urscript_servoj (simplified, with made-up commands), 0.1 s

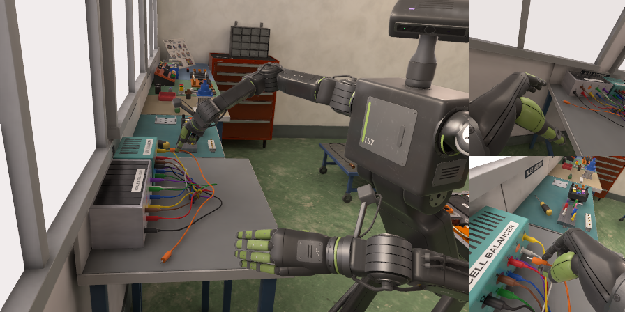R joints 101 74 -118 95 -133 83 -31, 474 -575 114, 42 -15 -89, -33 -94 0, 2, tips 15 34 125, 16 57 125, 7 45 63, -10 42 56, -22 42 51. L joints 32 50 -27 99 102 -42 14, 526 161 191, -2 -85 -53, -96 17 -23, 96, tips 15 12 123, 21 -106 124, 4 -106 125, -13 -107 122, -28 -104 102. Torso joints 455. Base. Camera 872 685 602, -42 -83 -36, -90 42 6
right: servoj([1.7603, 1.2917, -2.0678, 1.6605, -2.3202, 1.4506, -0.5431])
right: rq_move(251)
right: set_thumb([0.015, 0.034, 0.125])
right: set_index([0.016, 0.057, 0.125])
right: set_middle([0.007, 0.045, 0.063])
right: set_ring([-0.010, 0.042, 0.056])
right: set_little([-0.022, 0.042, 0.051])
left: servoj([0.5559, 0.8774, -0.4749, 1.7299, 1.7792, -0.7376, 0.2426])
left: rq_move(0)
left: set_thumb([0.015, 0.012, 0.123])
left: set_index([0.021, -0.106, 0.124])
left: set_middle([0.004, -0.106, 0.125])
left: set_ring([-0.013, -0.107, 0.122])
left: set_little([-0.028, -0.104, 0.102])
set_torso([0.455])
set_base([0.000, 0.000, 0.0000])

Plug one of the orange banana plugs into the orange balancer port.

right: servoj([1.7158, 1.2664, -2.0726, 1.5592, -2.3223, 1.3727, -0.5585])
right: rq_move(255)
right: set_thumb([0.017, 0.045, 0.121])
right: set_index([0.018, 0.048, 0.122])
right: set_ring([-0.011, 0.043, 0.056])
right: set_little([-0.021, 0.041, 0.052])
set_base([0.000, 0.000, -0.0004])
